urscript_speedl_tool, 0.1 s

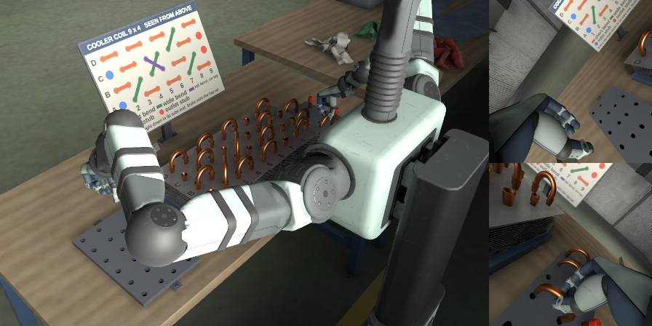R 257 897 1365, -12 98 -15, -75 1 66, 7, tips 12 15 106, 16 35 98, 4 35 95, -8 28 56. L -300 724 800, 0 100 -1, 74 -1 -67, 18, tips 13 -4 104, 16 -35 98, 4 -35 94, -8 -27 57. Base. Camera 1838, 0 63 78, 100 0 0

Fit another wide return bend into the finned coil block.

speedl(in_tool([0.085, 0.012, -0.197, 0.06, -0.01, -0.31]), a=5) # right
rq_move(255) # right
set_thumb([0.000, 0.000, 0.000]) # right
set_index([0.000, 0.000, 0.000]) # right
set_middle([0.000, 0.000, 0.000]) # right
set_ring([0.000, 0.000, 0.000]) # right
speedl(in_tool([0.000, 0.000, 0.000, 0.00, 0.00, 0.00]), a=5) # left
rq_move(199) # left
set_thumb([0.000, 0.000, 0.000]) # left
set_index([0.000, 0.000, 0.000]) # left
set_middle([0.000, 0.000, 0.000]) # left
set_ring([0.000, 0.000, 0.000]) # left
set_base([0.000, 0.000, 0.00])
